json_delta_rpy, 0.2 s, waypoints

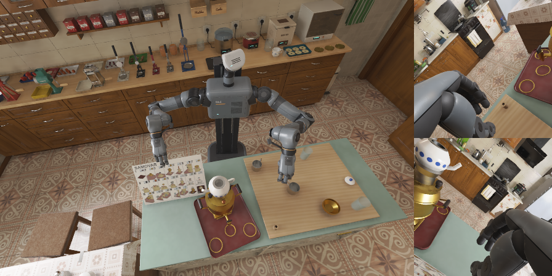R 504 -372 343, 18 3 -98, 97 17 18, 28, tips 17 25 123, 26 69 125, 6 69 124, -13 40 66. L 605 233 325, 4 2 -100, -99 12 -3, 24, tips 17 -26 124, 25 -67 125, 6 -66 125, -13 -40 66. Base. Camera 1034 -65 1238, -60 -7 -80, -1 100 -8

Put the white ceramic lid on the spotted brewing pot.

{"right": {"position": {"x": -0.1, "y": -0.1, "z": 0.2}, "rotation": {"roll": -0.1, "pitch": 0.0, "yaw": 0.0}, "thumb": {"thumb_x": 0.1, "thumb_y": 0.1, "thumb_z": 0.0}, "index": {"index_x": 0.0, "index_y": -0.8, "index_z": -0.4}, "middle": {"middle_x": 0.0, "middle_y": 0.2, "middle_z": 0.1}, "ring": {"ring_x": -0.1, "ring_y": 0.0, "ring_z": -0.7}}, "left": {"position": {"x": -11.9, "y": 62.0, "z": -24.1}, "rotation": {"roll": 0.3, "pitch": 0.4, "yaw": 5.5}, "grip": 0.26, "thumb": {"thumb_x": -0.8, "thumb_y": -0.1, "thumb_z": -0.4}, "index": {"index_x": 0.2, "index_y": 0.4, "index_z": -0.2}, "middle": {"middle_x": 0.0, "middle_y": -0.5, "middle_z": 0.2}, "ring": {"ring_x": 0.0, "ring_y": 0.0, "ring_z": -0.5}}}
